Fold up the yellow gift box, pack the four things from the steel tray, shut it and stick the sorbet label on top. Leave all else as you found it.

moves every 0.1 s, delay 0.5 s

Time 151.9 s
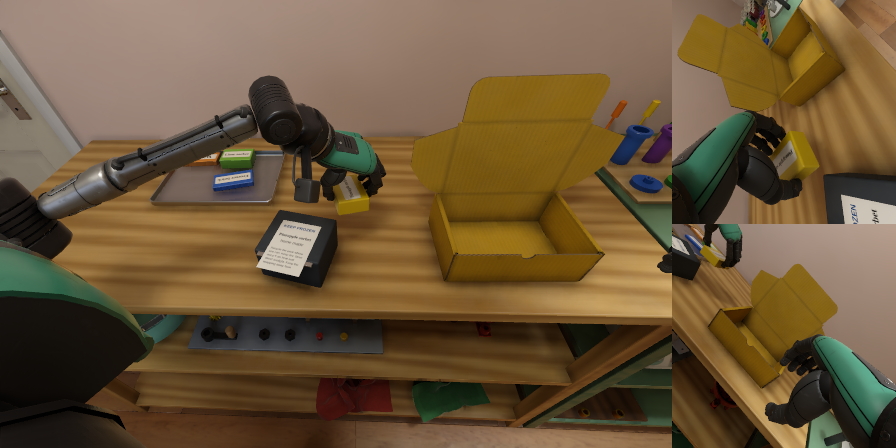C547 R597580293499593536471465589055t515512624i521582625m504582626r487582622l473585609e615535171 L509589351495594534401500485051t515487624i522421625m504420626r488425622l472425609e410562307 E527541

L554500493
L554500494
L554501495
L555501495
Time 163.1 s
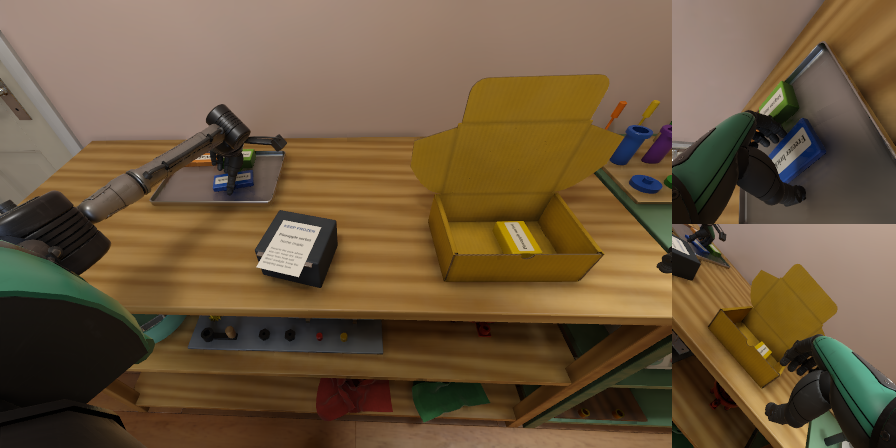C546 R597580293499593536471465589055t515512624i521582625m504582626r487582622l473585609e615535171 L430618404467594493519499402072t515497625i521410625m504410626r487409621l473409608e412566307 E527541

Lt500496500i500505500m500506500r500505500l499497498
L500500501t500496500i500505500m500506500r500505500l499496498
Lt500496500i500505500m500506500r500505500l499492498
Lt500498500i500501500m500501500r500505500
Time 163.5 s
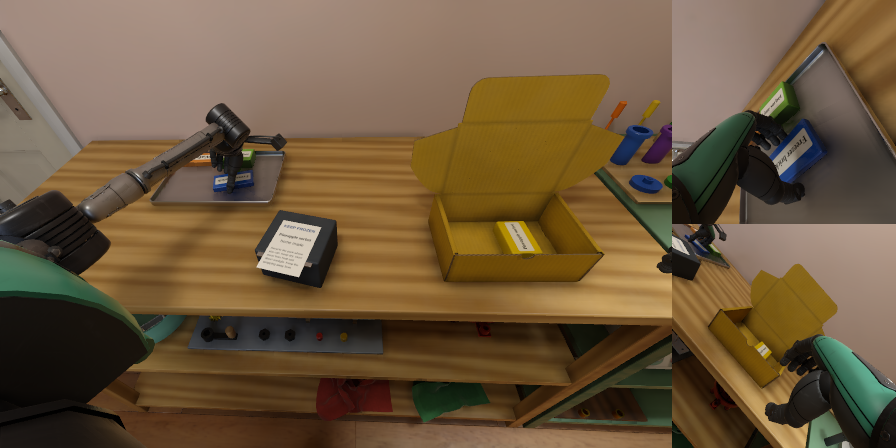C546 R597580293499593536471465589055t515512624i521582625m504582626r487582622l473585609e615535171 L430617404467594494519500402061t515492625i521416625m504416626r487417621l474417611e412566307 E527541

Lt500491499i500502500m500501499
Lt501485498i500505499m500503498
Lt501484498i500507499
Li500509499m500507499r500501500
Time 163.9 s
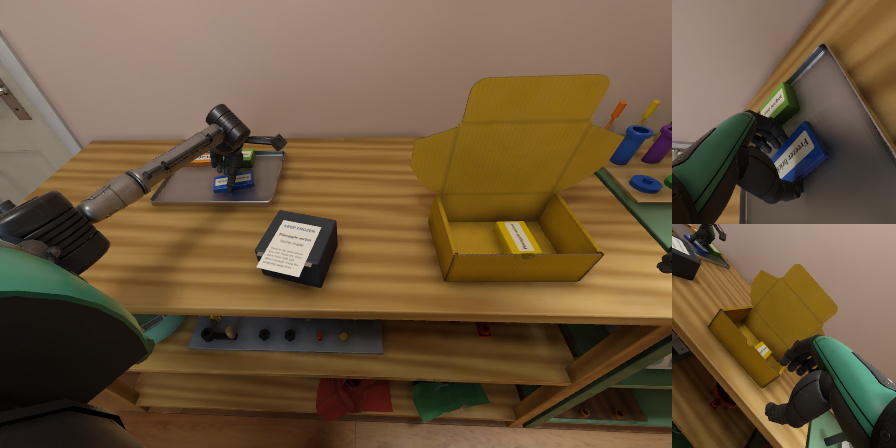C546 R597580293499593536471465589055t515512624i521582625m504582626r487582622l473585609e615535171 L430618404467594494519500402053t515490625i521421626m504422626r487423621l474418611e413566307 E527541

Li500510499r500502500
L499499500
hold
L498498500
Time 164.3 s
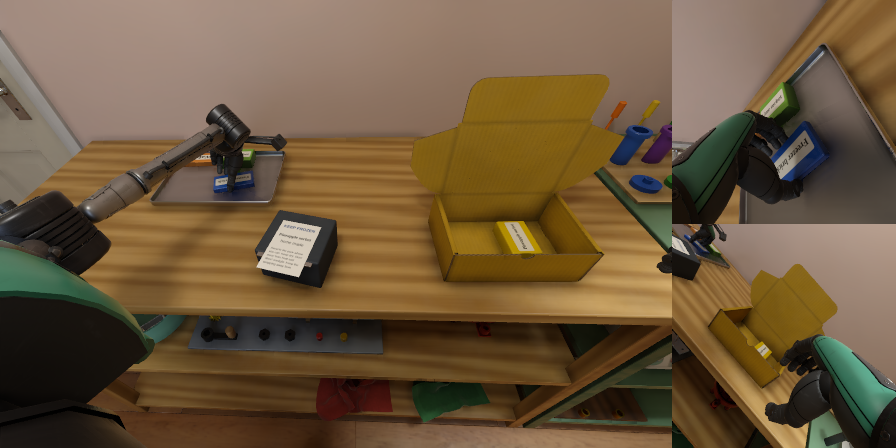C546 R597580293499593536471465589055t515512624i521582625m504582626r487582622l473585609e615535171 L430618404467594494519500402051t515488624i521421625m504421625r487427621l472410609e413566307 E527541

hold
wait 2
L500492499
L500484499
L500479500
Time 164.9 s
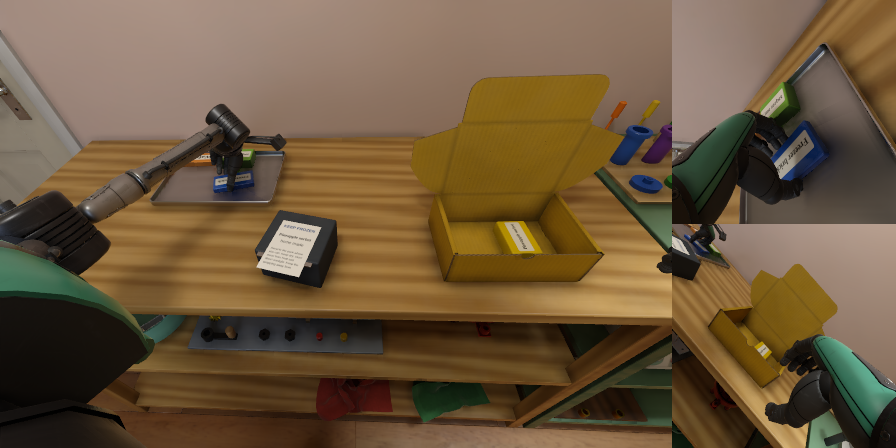C546 R597580293499593536471465589055t515512624i521582625m504582626r487582622l473585609e615535171 L430617404467594494519500402051t516488624i521421625m504422626r487429621l472410609e412566307 E527541

L501478497500502500500
L503473484500507500500
L507468468500513500500
L514469456500517500500t500485499
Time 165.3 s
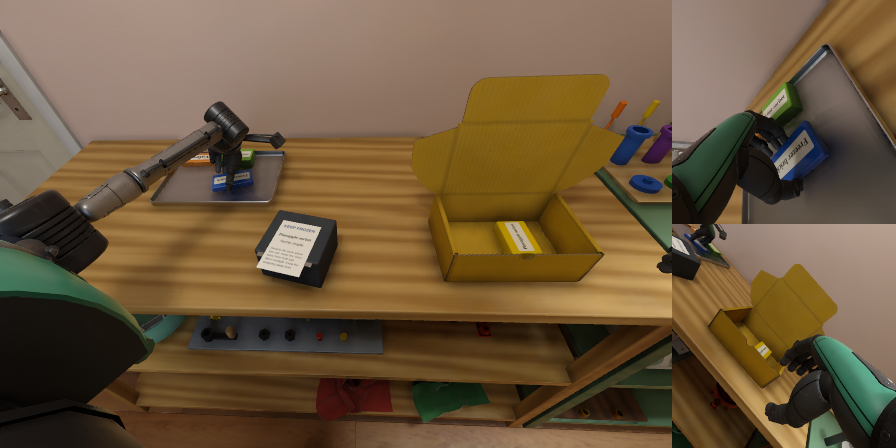C547 R597580293499593536471465589055t515512624i521582625m504582626r487582622l473585609e615535171 L429614404466594494519500402051t516488624i521422625m504422626r487429621l472410609e411565306 E527541

L521474452500519500500
L529481453499519500500
L536486456499518500500
L541490459499517500500
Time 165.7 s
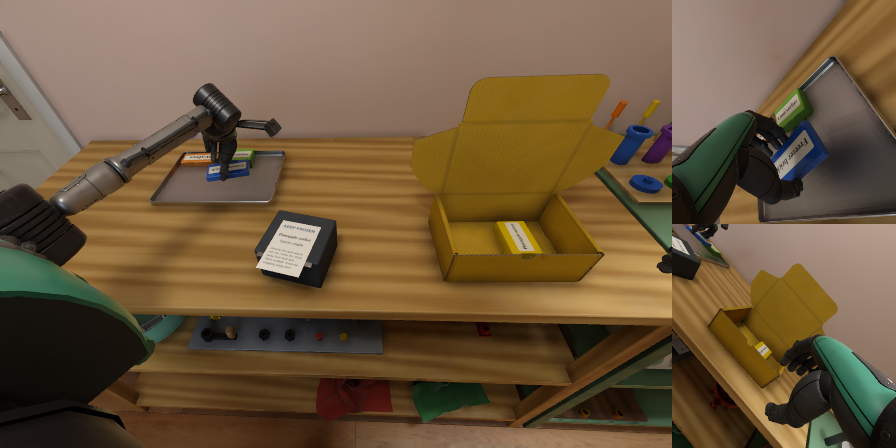C547 R597580293499593536471465589055t515512624i521582625m504582626r487582622l473585609e615535171 L431604398466594497510501401051t516488624i521422625m504422626r487429621l472410609e403560302 E527541

L543491462499518500500
L545492465499518499500
L547493468499518499500
L550494472499518500500
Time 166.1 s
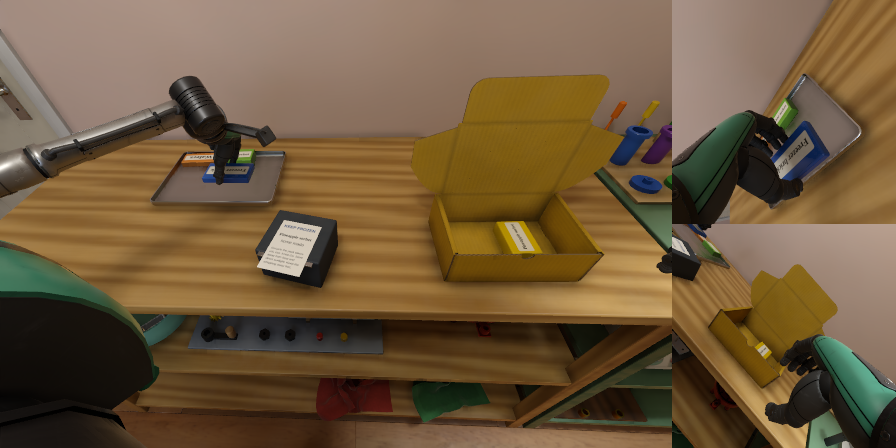C546 R597580293499593536471465589055t515512624i521582625m504582626r487582622l473585609e615536171 L441595380466594507484501401051t515488625i521422625m504422626r487429621l472410609e391545294 E527541

L551495476499518500500e516528514
L552497478499517500500
L553497480500517500500
L554498482500518500500
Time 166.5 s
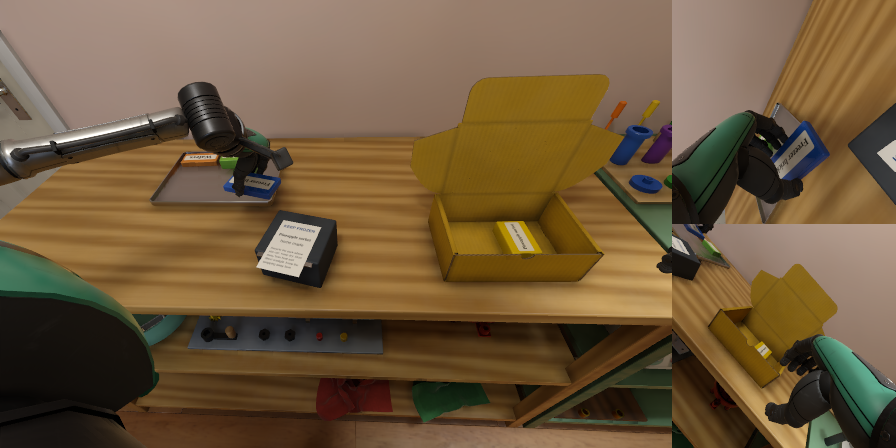C546 R597580293499593536471465589055t515512624i521582625m504582626r487582622l473585609e615536171 L459592365469594515460501408051t515488625i521422625m504422626r487429621l472410609e390543293 E527541

L554497484499518499500
L554498486499518499500
L554499487500518499500
L554500489500518500500
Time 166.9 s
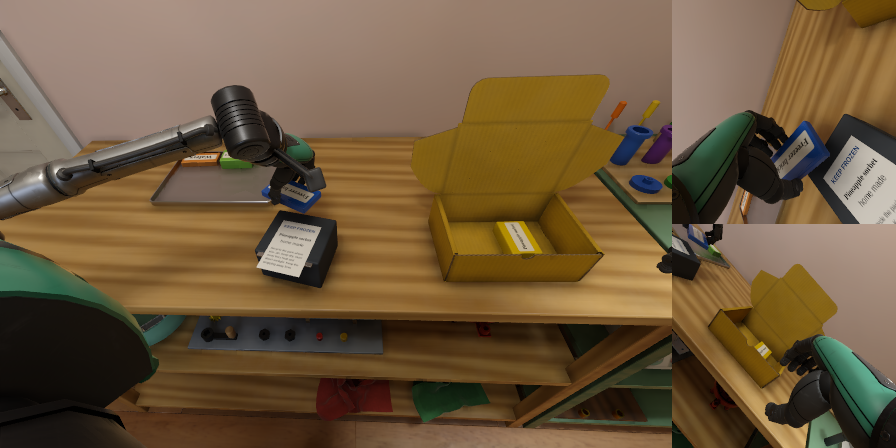C546 R597580293499593536471465589055t515512624i521582625m504582626r487582622l473585609e615535171 L481590356472594522438500421051t515488625i521422625m504422626r487429621l472410609e399556299 E527541

L555499490500517500500
L555500492500517499500
L555500493500518499500
L555501495500518499500
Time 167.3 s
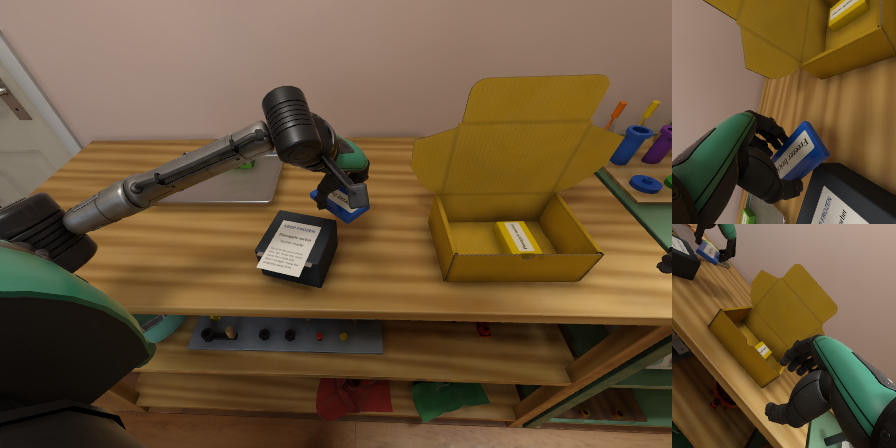C546 R597580293499593536471465589055t515512624i521582625m504582626r487582622l473585609e615535171 L503589350479594527420500440051t515488625i521422625m504422626r487429621l472410609e414567307 E527541

L555501496500517499500e541499510
L555503498500517499500
L554503500500518499500
L554506502500518499500
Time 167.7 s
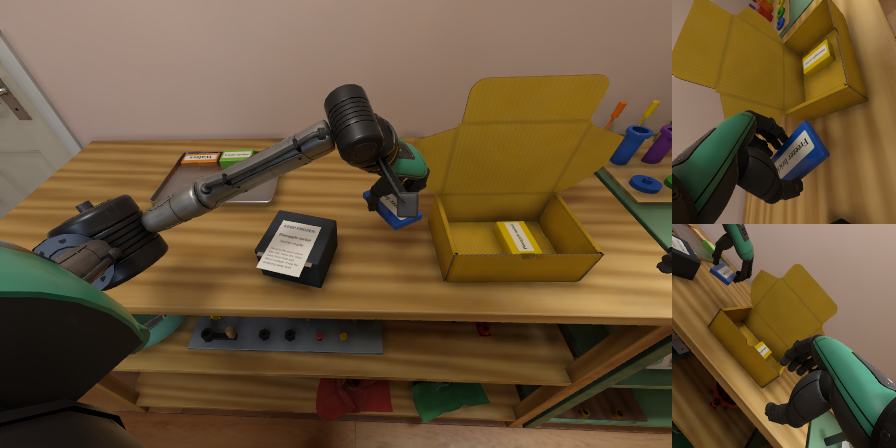C546 R597580293499593536471465589055t515512624i521582625m504582626r487582622l473585609e615535171 L526589346486594532408500462051t515488625i521422625m504422626r487429621l472410609e431572312 E527541

L550507503500516499500
L532506503500510499500
L512502502500504499500
hold
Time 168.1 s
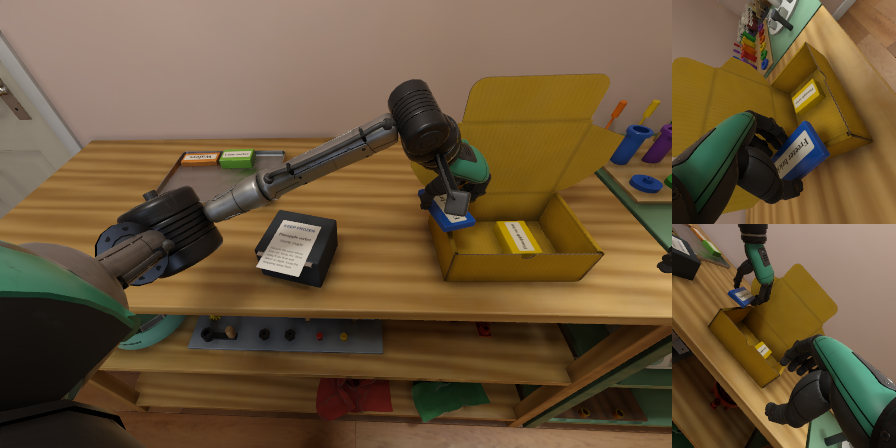C547 R597580293499593536471465589055t515512624i521582625m504582626r487582622l473585609e615535171 L550590345495594534401499486051t515488625i521422625m504422626r487429621l472410609e449571315 E527541

hold
hold
hold
hold
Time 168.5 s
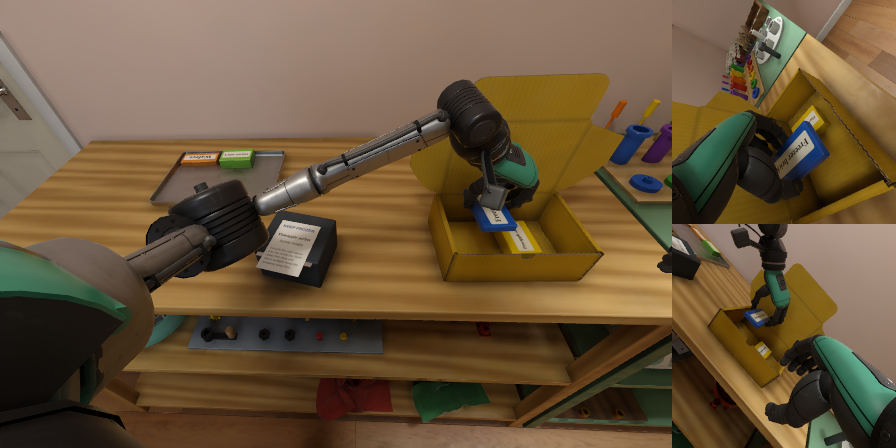C547 R597580293499593536471465589055t515512624i521582625m504582626r487582622l473585609e615535171 L564592346500594534400499502051t515488625i521422625m504422626r487429621l472410609e461570315 E527541

L500500500
L500500500
hold
L500500500
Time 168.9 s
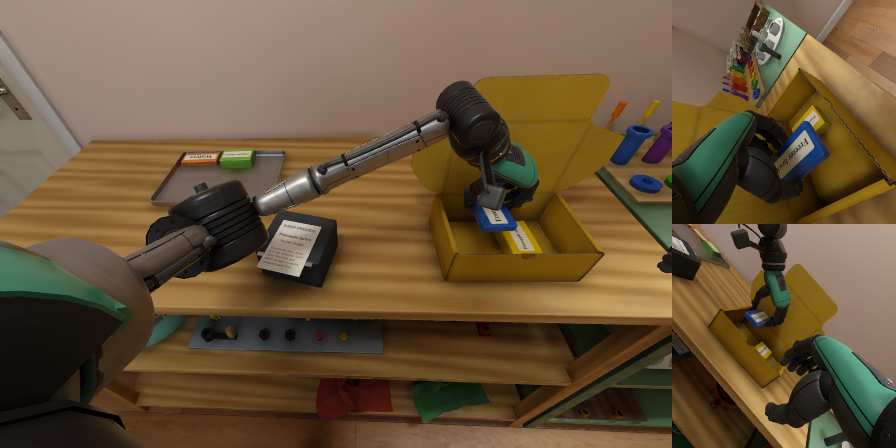C547 R597580293499593536471465589055t515512624i521582625m504582626r487582622l473585609e615535171 L564592346501594534400500502051t515488625i521422625m504422626r487429621l472410609e461570315 E527541

hold
L500509500
L500527500
L499541500
L499546500
L499539500
L500528499
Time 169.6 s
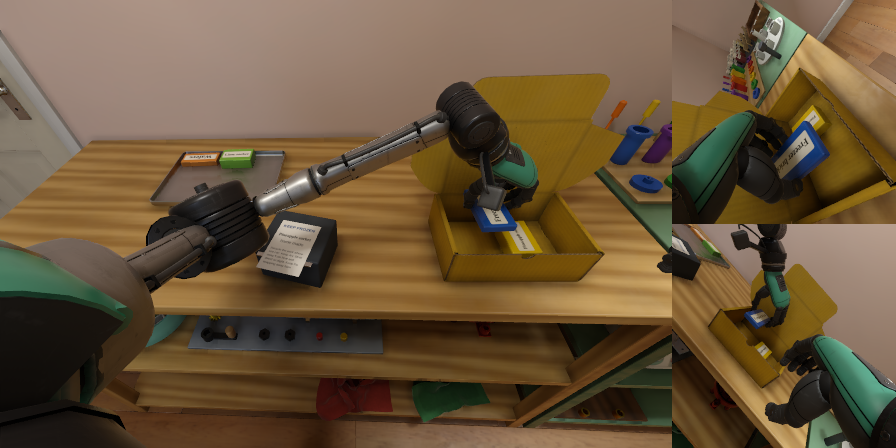C547 R597580293499593536471465589055t515512624i521582625m504582626r487582622l473585609e615535171 L564593346501594534400500502051t515488625i521422625m504422626r487429621l472410609e461571315 E527541

L500515500
hold
hold
L500499500
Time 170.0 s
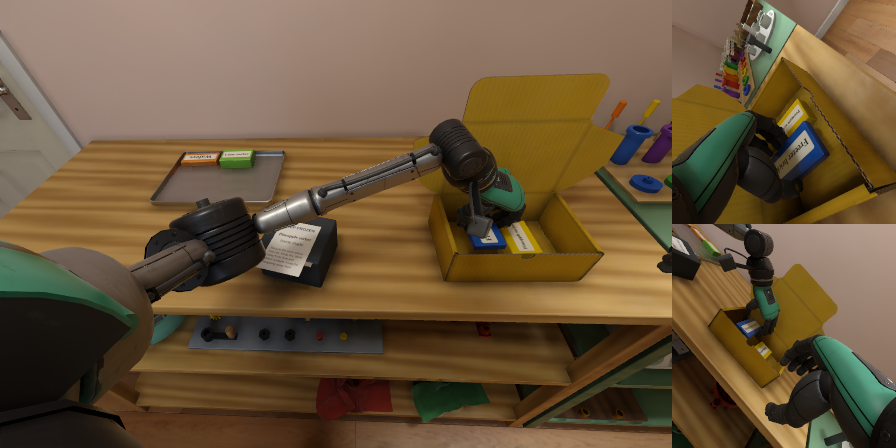C547 R597580293499593536471465589055t515512624i521582625m504582626r487582622l473585609e615535171 L564609346500594534400500502051t515488625i521422625m504422626r487429621l472410609e459577311 E527541

hold
L500501500
L500503500
L499505500
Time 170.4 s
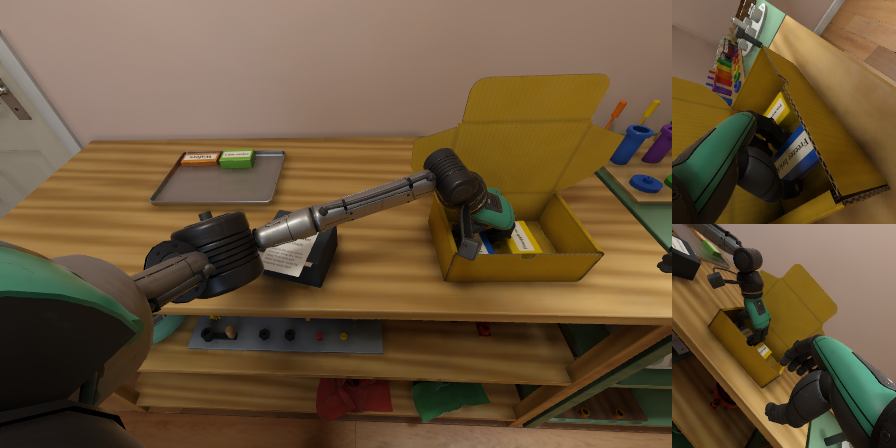C546 R597580293499593536471465589055t515512624i521582625m504582626r487582622l473585609e615535171 L564615346501594534400500502051t515488625i521422625m504422626r487429621l472410609e459578311 E527541

L499505500
L499505500
L500506500
L500499500
hold
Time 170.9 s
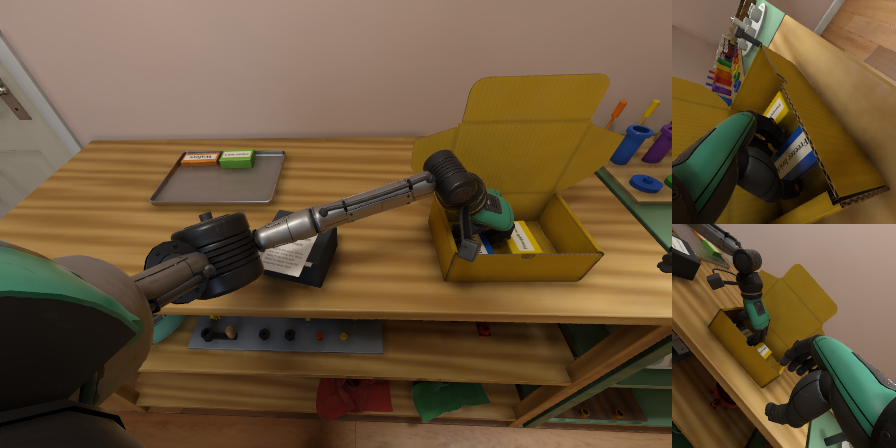C546 R597580293499593536471465589055t515512624i521582625m504582626r487582622l473585609e615535171 L564616346501594534400500502051t515488625i521422625m504422626r487429621l472410609e459579310 E527541

hold
L500500500
hold
hold
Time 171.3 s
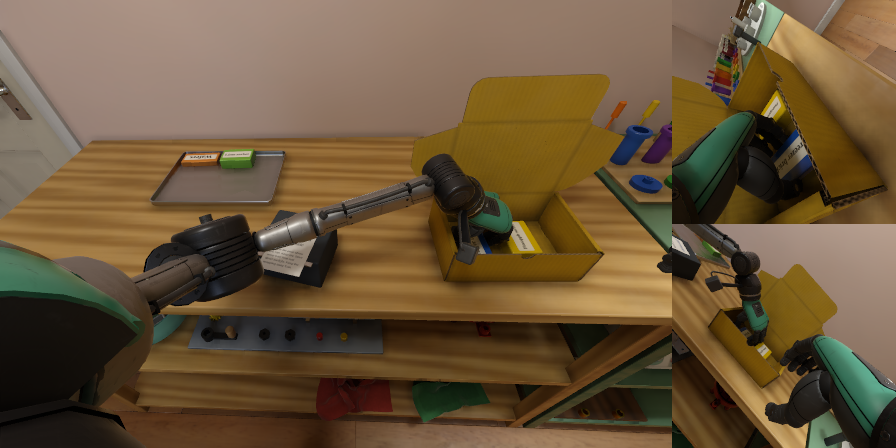C546 R597580293499593536471465589055t515512624i521582625m504582626r487582622l473585609e615535171 L564617346501594534400500502051t515488625i521422625m504422626r487429621l472410609e459579310 E527541

hold
Le504509492
L500500499e508519484
Le511523479
Le513522478
Le515519477
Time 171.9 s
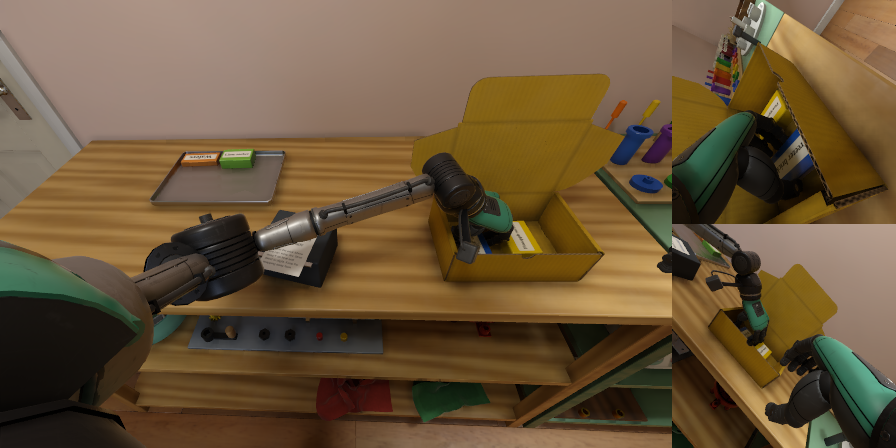C546 R597580293499593536471465589055t515512624i521582625m504582626r487582622l473585609e615535171 L564617346501594534400500502051t515488625i521422625m504422626r487429621l472410609e459579310 E527541

L500501500501500501500e516517477
Le511510485
hold
hold
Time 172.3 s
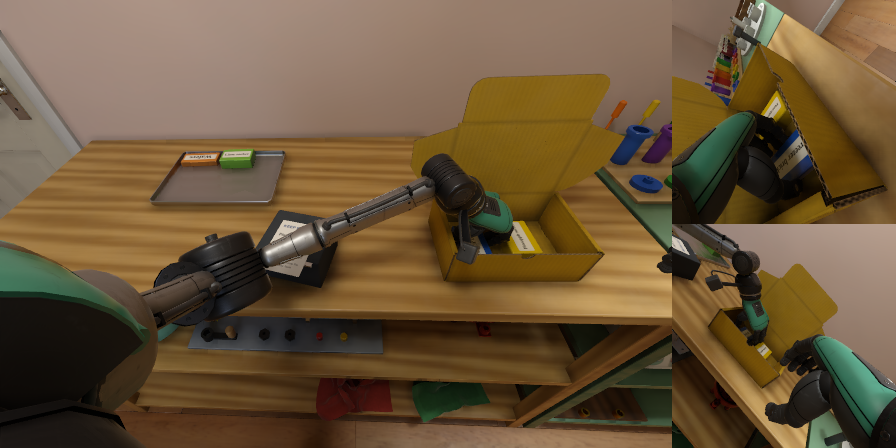C547 R597580293499593536471465589055t515512624i521582625m504582626r487582622l473585609e615535171 L564617346501594534400500502051t515488625i521422625m504422626r487429621l472410609e463587303 E527541

Li499508499m501506499
L499500500t500493500i499504500m500503500
L500499500t500501500i501500500m499500500e497497505
L500498500i501499500m500499500r500499500l500499500e495495507
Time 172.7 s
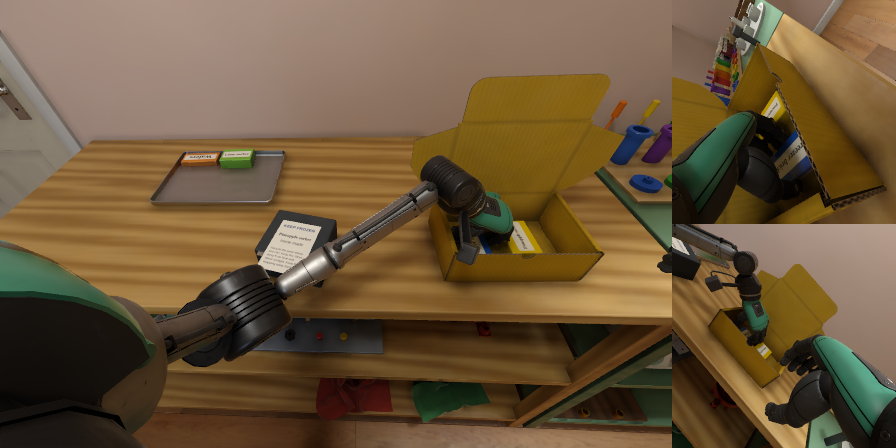C546 R597580293499593536471465589055t515512624i521582625m504582626r487582622l473585609e615535171 L564617346501594535400500502051t515488625i521422625m504422626r487429621l472410609e467592296 E527541

L500495501t500501500i501498500m500498500r500498500l500498499e495493509
L500480500t500502500i500498500m500497500r500497500l500497499e495487515
L500464500t500503500i500497500m500496500r500496500l500496498e497483518
L500455500t500508500i500491500m500490500r500487500l499491496
L497456500499499500500t500506500i500491500r500485500
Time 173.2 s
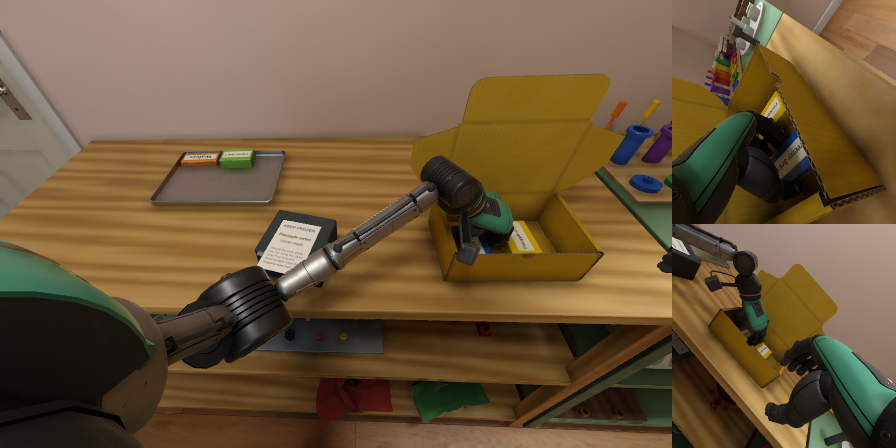C546 R597580293499593536471465589055t515512624i521582625m504582626r487582622l473585609e615535171 L564617346500594535400500502053t515490625i521421626m503422626r487429621l472410609e466591298 E527541

L480464500499494499500t500503500r500487500l499495498e492499503
L459476502500488498500r500493500l500498499e475510497
L446486502501485497500l499500500
L443490503501485496500l500501501
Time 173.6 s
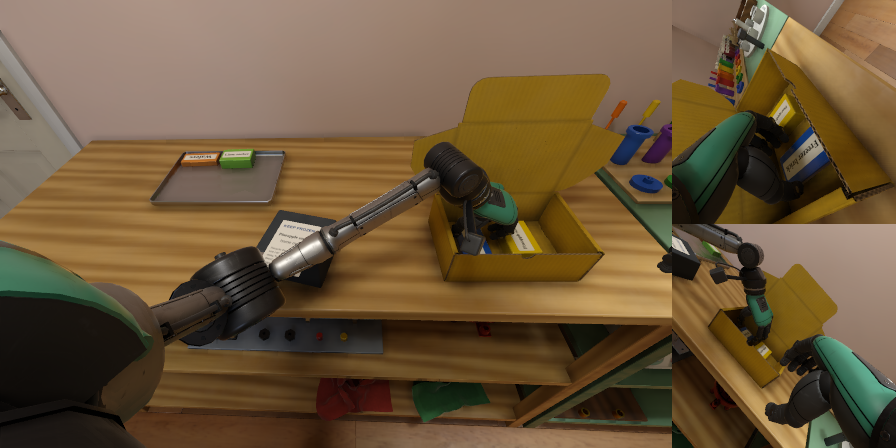C546 R597580293499593536471465589055t515512624i521582625m504582626r487582622l473585609e615535171 L564607346500594535400500502059t515492625i522418626m504418626r487425621l473408608e465585304 E527541

L443494504501485495500l500501501
L443496505501486495500
L443496505502486494500
L443496505503486494500
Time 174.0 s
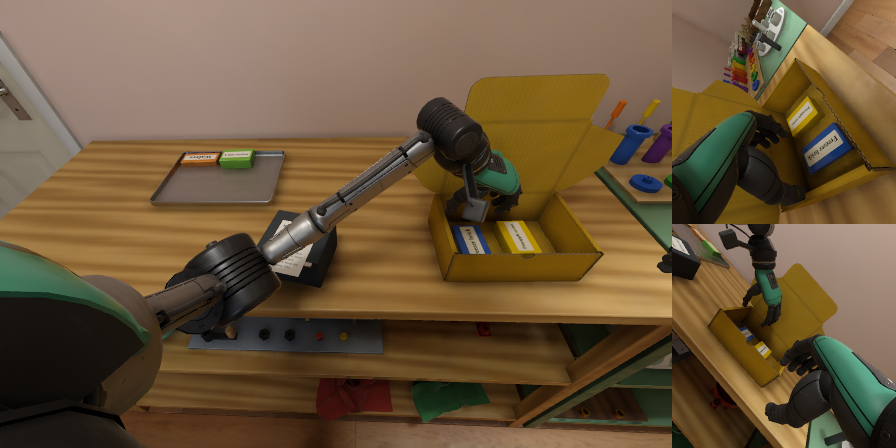C546 R597580293499593536471465589055t515512624i521582625m504582626r487582622l473585609e615535171 L553594347499594535400502491071t515496625i522410626m504410626r487410621l473405607e457587304 E527541

L443497506503486494500l499499500e454505474
L443498507503486494500e456503470
L443499507504486494500e458501468
L444499508504486495500e461499467
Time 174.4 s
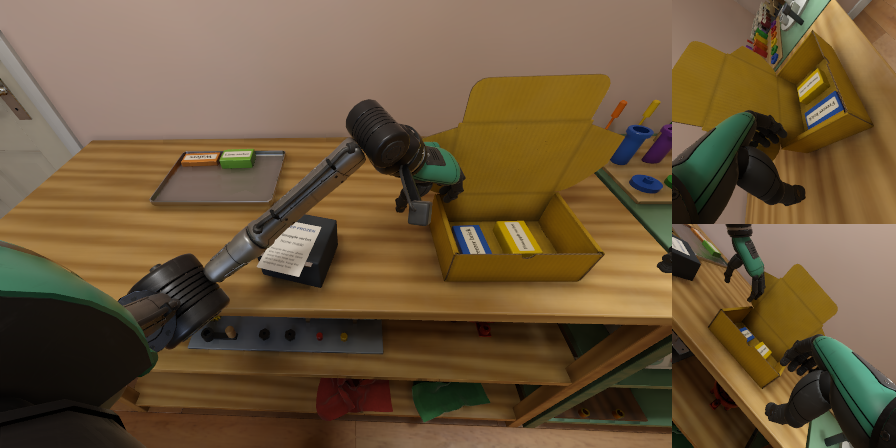C546 R597580293499593536471465589055t515512624i521582625m504582626r487582622l473585609e615535171 L530591348499593536405510471071t515496625i522410626m504410626r487410622l473408608e437591298 E527541

L444499509504486496500e467499466
L444498510503485497500e474498467
L444499510502484499500e481499469
L445499512502484500500e487500473
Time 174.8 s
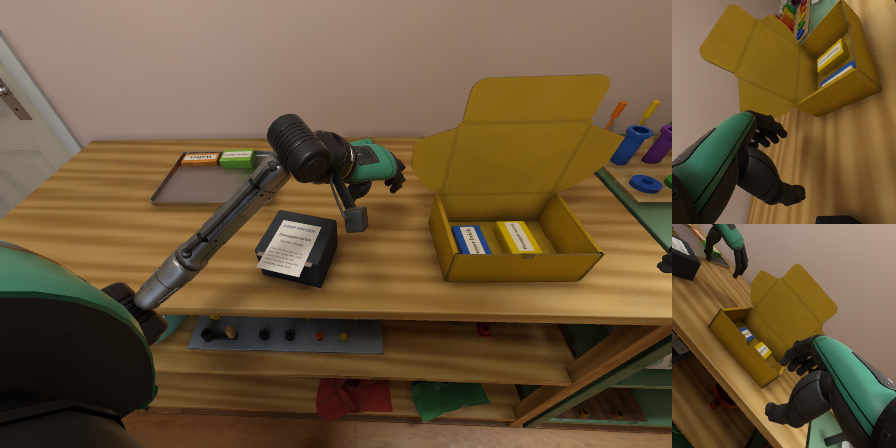C546 R597580293499593536471465589055t515512624i521582625m504582626r487582622l473585609e615536171 L507590351501592540414521454071t515496625i522410626m504410626r487410622l472408608e419593287 E527541

L445500514501483501500
L445501515499483501500
L446500516497482502500
L447500517496481503500
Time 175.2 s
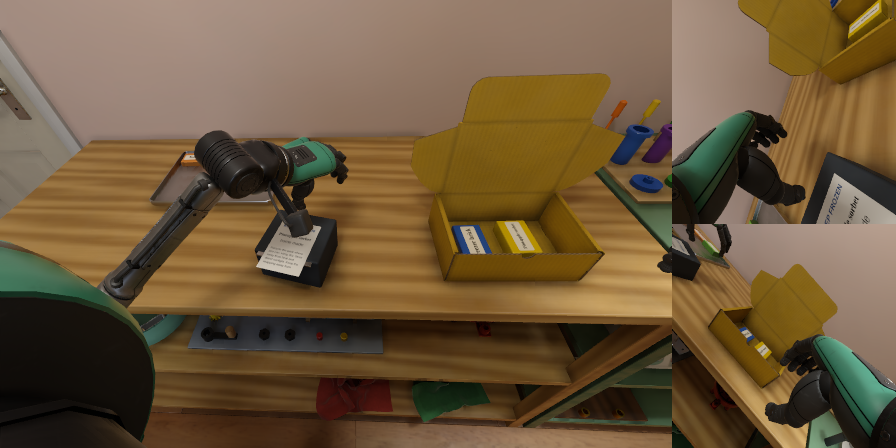C547 R597580293499593536471465589055t515512624i521582625m504582626r487582622l473585609e615535171 L484589355498590544426528439071t515496625i522410626m504410626r487410622l472408608e407592273 E527541

L447500519495481503500
L448500521494481503500
L449500522494481502500
L451500524493481502500
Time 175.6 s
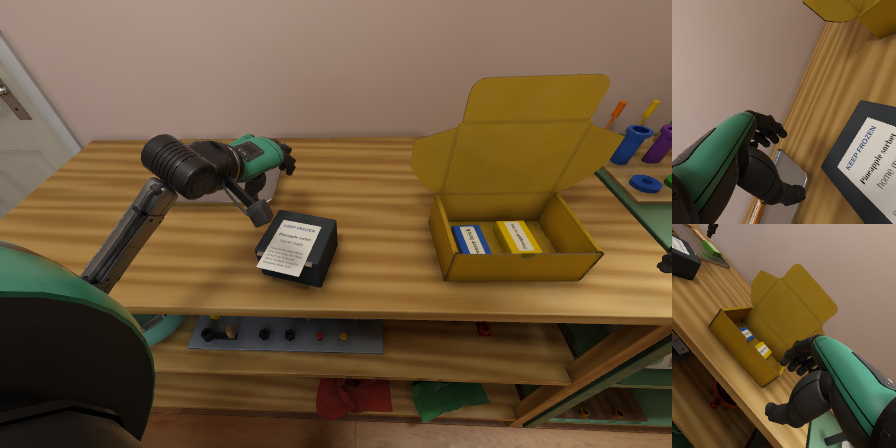C546 R597580293499593536471465589055t515512624i521582625m504582626r487582622l473585609e615535171 L461589361488590542442528423071t515496625i522410626m504410626r487410622l472408608e404592266 E527541

L452501526493482502500
L453501528493482502500
L454501531493481501500
L456501534494481501500
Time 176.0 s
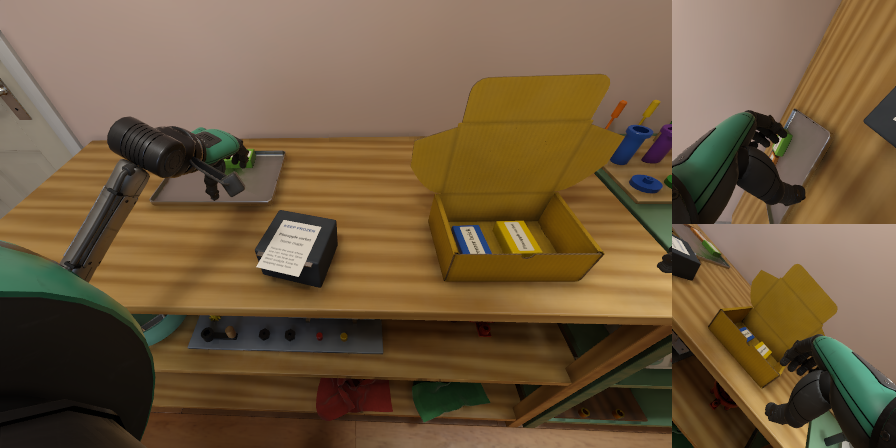C546 R597580293499593536471465589055t515512624i521582625m504582626r487582622l473585609e615535171 L440590369475592530464520409071t515496625i522410626m504410626r487410622l472408608e404590271 E527541

L459503539495482500500
L462504543496482500500
L469504547497482500500
L477504547499484500500
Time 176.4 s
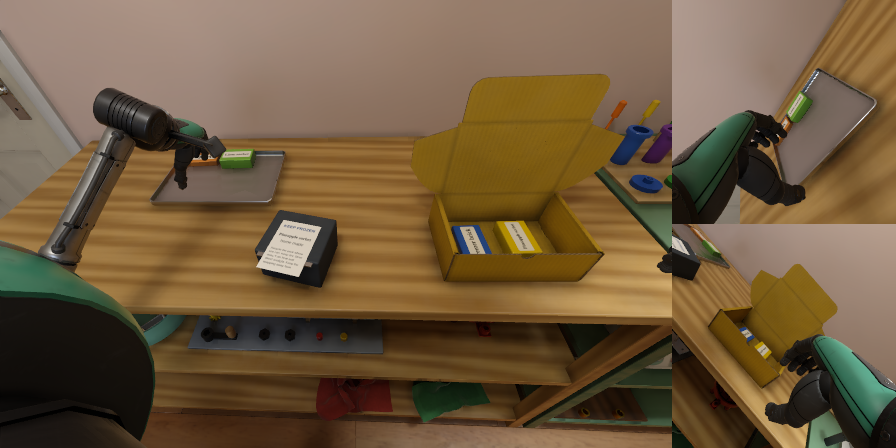C546 R597580293499593536471465589055t515512624i521582625m504582626r487582622l473585609e615535171 L420590379467594512489509401071t515496625i522410626m504410626r487410622l472408608e403584282 E527541

L488502532500490500500
L497501513
L501500502501500501500
hold
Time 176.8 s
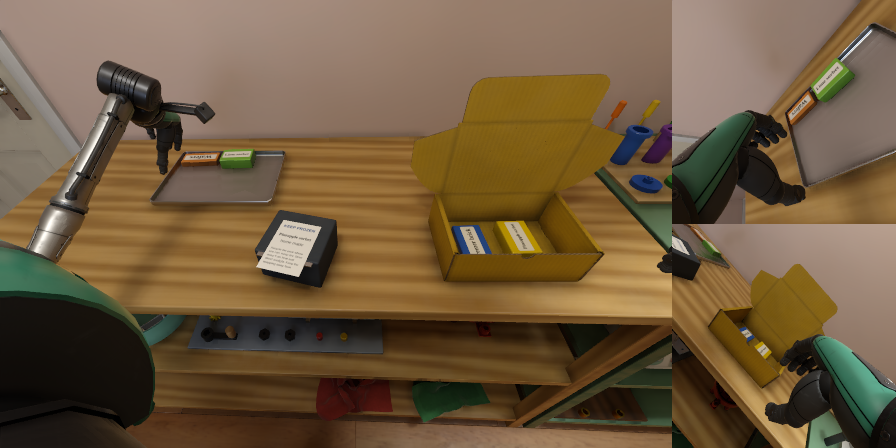C546 R597580293499593536471465589055t515512624i521582625m504582626r487582622l473585609e615535171 L403592395466594496516501401071t515496625i522410626m504410626r487410622l472408608e408574298 E527541

hold
hold
hold
B499502495
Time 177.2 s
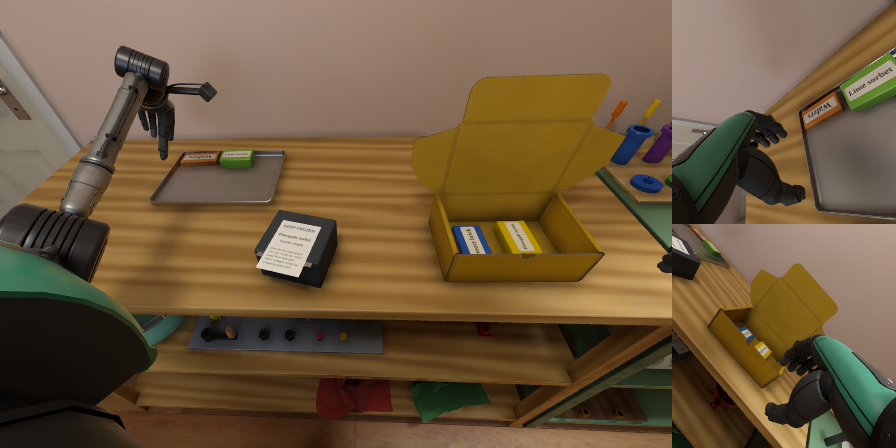C547 R597580293499593536471465589055t515512624i521582625m504582626r487582622l473585609e615535171 L399593405468594490528499404071t515496625i522410626m504410626r487410622l472408608e413569305 E527541

B495509482
B489519463
B485528447
B483533439
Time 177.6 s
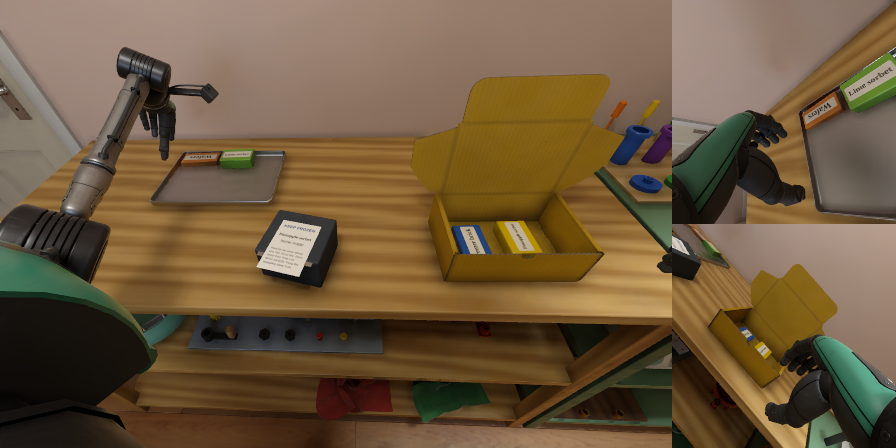C547 R597580293499593536471465589055t515512624i521582625m504582626r487582622l473585609e615535171 L399593406467594491527500404071t515496625i522410626m504410626r487410622l472408608e413569305 E527541

B483533440
B485528448
B489519462
B495508481
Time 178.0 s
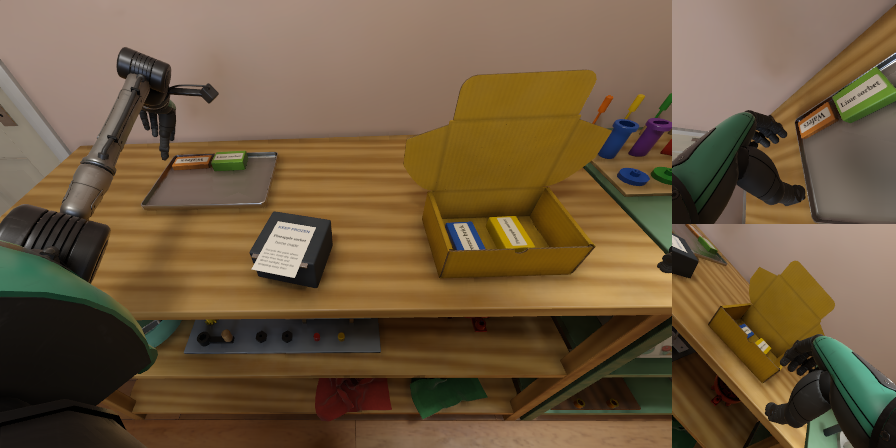C547 R596580293498593536472465589055t515512624i521582625m504582626r487582622l473585609e611535168 L399592406467594491527500404071t515496625i522410626m504410626r487410622l472408608e412569307 E527541

hold
hold
hold
hold
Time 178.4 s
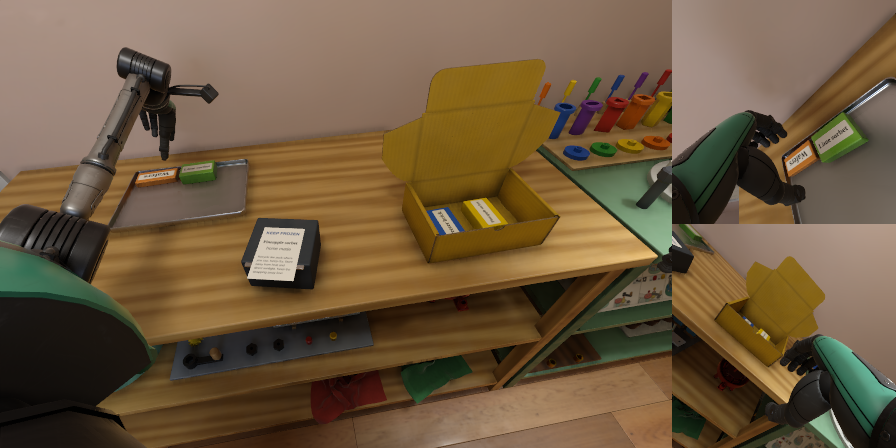C546 R597579293499593536471465589055t515512624i521582625m504582626r487582622l473585609e615535170 L400593406467594491527500404071t515496625i522410626m504410626r487410622l472408608e415569306 E527541

hold
L500520503500502500500
L503537505500504500500
L504532504499504500500
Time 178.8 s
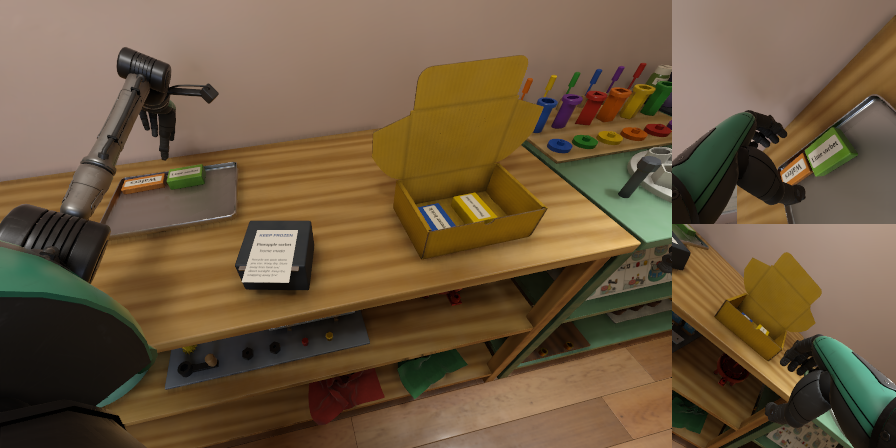C546 R597580293499593536472465589055t515512624i521582625m504582626r487582622l473585609e615535171 L399592406467594491527500404071t515496625i522410626m504410626r487410622l472408608e413569305 E527541

hold
L500500500
hold
hold
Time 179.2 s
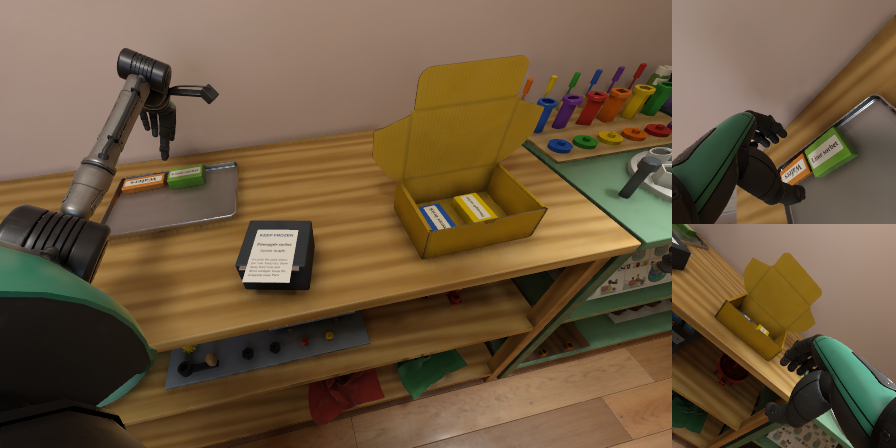C546 R597580293499593536471465589055t515512624i521582625m504582626r487582622l473585609e616535171 L400598407467594491526500403071t515496625i522410626m504410626r487410622l472408608e414572305 E527541

hold
hold
L501499500
hold
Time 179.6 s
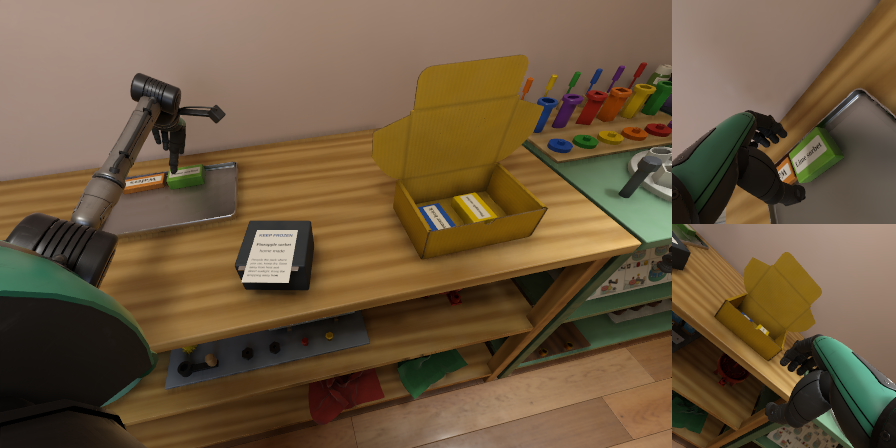C547 R597580293499593536471465589055t515512624i521582625m504582626r487582622l473585609e615535171 L400603407467594492523500403071t515496625i522410626m504410626r487410622l472408608e414572304 E527541

hold
hold
L500506500
L500513500
L499517500
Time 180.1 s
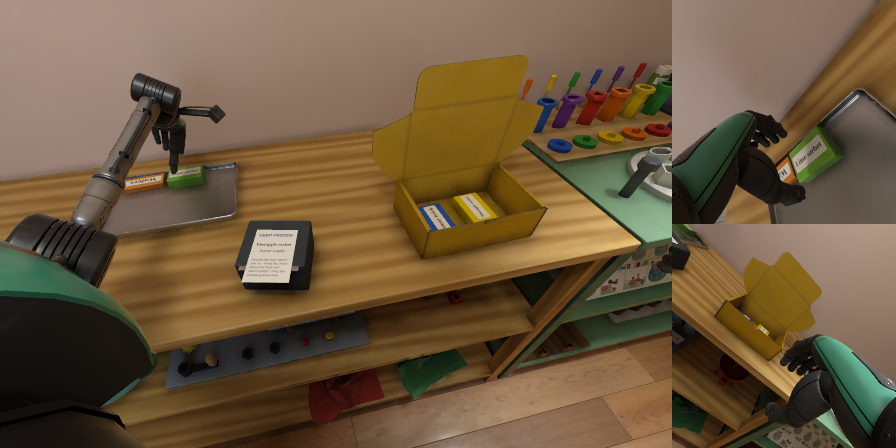C546 R597580293499593536471465589055t515512624i521582625m504582626r487582622l473585609e615535171 L400603407467594492523500403071t515496625i522410626m504410626r487410622l472408608e414572304 E527541

L499516500
L500515500
L501514499
hold
L500503500
